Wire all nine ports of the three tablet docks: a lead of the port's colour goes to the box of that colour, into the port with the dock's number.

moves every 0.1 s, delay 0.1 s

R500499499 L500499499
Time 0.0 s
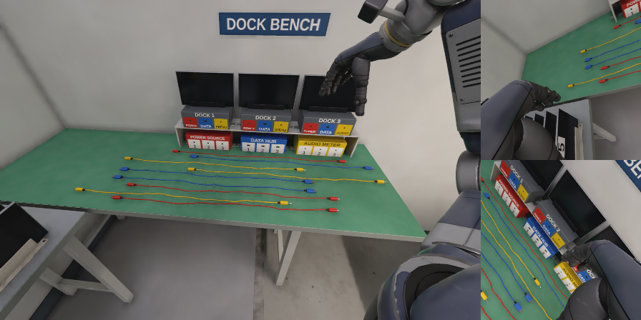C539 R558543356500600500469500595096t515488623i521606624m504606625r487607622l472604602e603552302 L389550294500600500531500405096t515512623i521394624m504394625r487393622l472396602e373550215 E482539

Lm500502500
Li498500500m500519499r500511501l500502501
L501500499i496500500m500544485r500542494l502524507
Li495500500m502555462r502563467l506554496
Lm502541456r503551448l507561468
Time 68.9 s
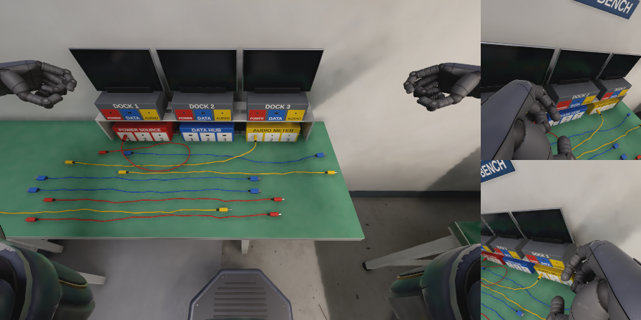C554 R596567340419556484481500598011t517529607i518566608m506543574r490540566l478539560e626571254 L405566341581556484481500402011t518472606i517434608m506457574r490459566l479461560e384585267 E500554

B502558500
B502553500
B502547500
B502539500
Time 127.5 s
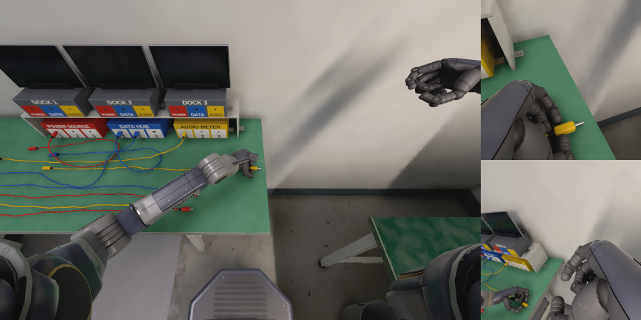C554 R596566341419556484481500598011t517529607i518566608m506543574r490540566l478539560e627561252 L512651348550587500499500400006t517468607i518438608m507456574r490459566l479461559e420617277 E500554

Lt500501500
Lt501498498i501504497
Lt501493495i502508494m500500497r500500497l500500498
Lt501488493i502511493l501500497
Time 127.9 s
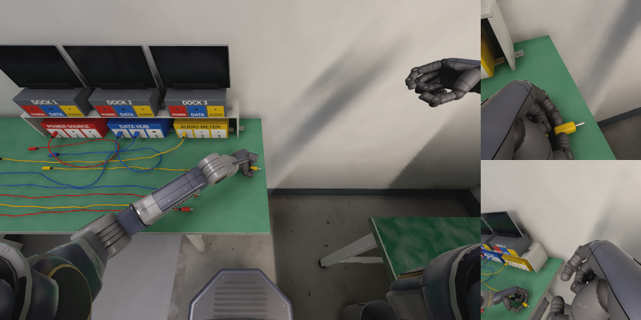C554 R596566341419556484481500598011t517529607i518566608m506543574r490540566l478539560e627561252 L512651348550587500499500400002t517467607i518442608m507456574r490459566l479461559e420617277 E500554

Lt501489494i502510494m500500497r500500497
Lt501488494i502512494m500500497r500500497l501499498
Lm500500497l501500498
Lm500500497r500500497l500500498
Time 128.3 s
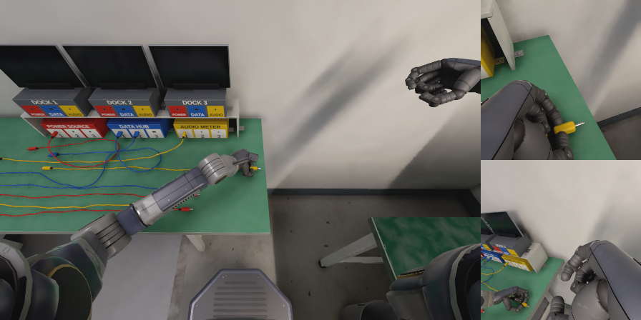C554 R596566341419556484481500598011t517529607i518566608m506543574r490540566l478539560e627561252 L512651348550587500499500400001t518466606i518443608m507456570r490460562l479460556e420617277 E500554

Lm500500497r500500497l500500498
hold
L499493500m500500497r500499497l500499498
L498483500
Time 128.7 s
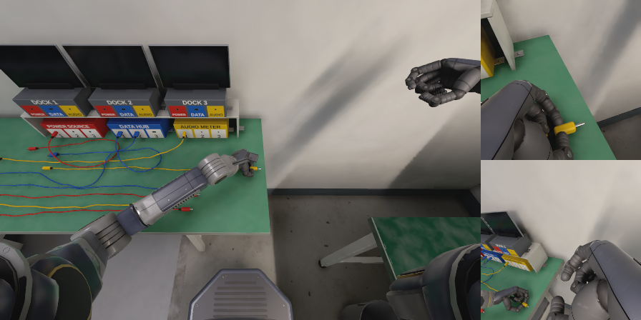C554 R596566341419556484481500598011t517529607i518566608m506543574r490540566l478539560e627561252 L512651348550587500499500400001t518466606i518443608m507456567r490460559l479460554e420617277 E500554

L493474500500496500500
L485470501500491500500m500499498r499499499l500499499
L478472503500486500500e497499499
L474477504500483500500e498500498
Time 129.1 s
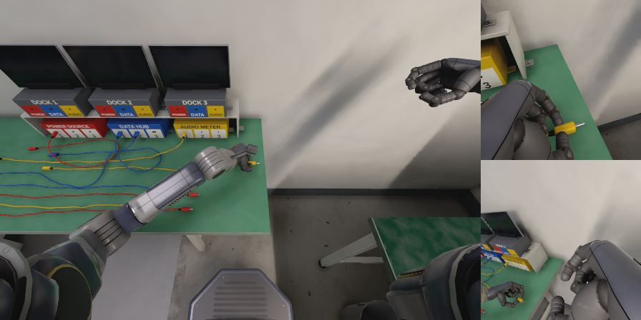C554 R596566341419556484481500598011t517529607i518566608m506543574r490540566l478539560e627561252 L509642348550587503506500400001t518466606i519443608m507456564r490459557l478459552e420616278 E500554

L473482505500482500500r500499499l500500499e501502497
L473487505500481500500e503504496
L474492504500481500500e504504497
L476495504500482500500e504504497
